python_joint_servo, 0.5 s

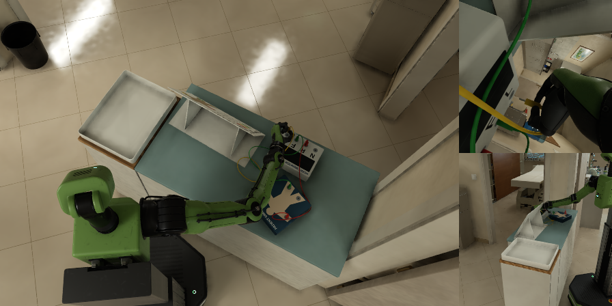R joints 6 48 54 5 -30, 526 -677 946, 45 -84 -29, 88 48 -2, 1, tips 18 35 106, 18 57 108, 7 45 63, -10 43 56. Torso joints 800. Base. Camera -233 -281 2526, 39 -7 -92, -9 -100 3
arm.servo_j([0.110, 0.846, 0.944, 0.084, -0.529])
arm.gripper.move(0.001)
arm.move_thumb(0.018, 0.035, 0.106)
arm.move_index(0.018, 0.057, 0.108)
arm.move_middle(0.007, 0.045, 0.063)
arm.move_ring(-0.010, 0.043, 0.056)
torso.move(0.800)
base.move(0.000, 0.000, 0.000)

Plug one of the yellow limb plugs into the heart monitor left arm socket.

arm.servo_j([0.127, 0.828, 0.866, 0.194, -0.521])
arm.gripper.move(0.000)
arm.move_thumb(0.018, 0.038, 0.105)
arm.move_index(0.020, 0.053, 0.107)
arm.move_middle(0.007, 0.045, 0.065)
arm.move_ring(-0.010, 0.042, 0.058)
